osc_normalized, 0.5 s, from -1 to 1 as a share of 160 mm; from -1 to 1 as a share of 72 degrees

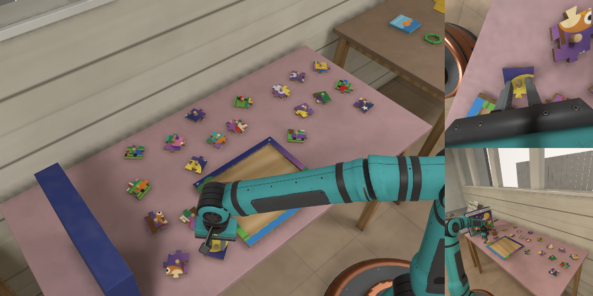R 460 473 24, 0 0 -100, 59 81 0, 26. Camera -29 746 1099, 56 -33 -76, -51 -86 0

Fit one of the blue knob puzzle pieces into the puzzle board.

[0.002, 0.007, -0.003, 0.000, 0.000, 0.000, 1.00]
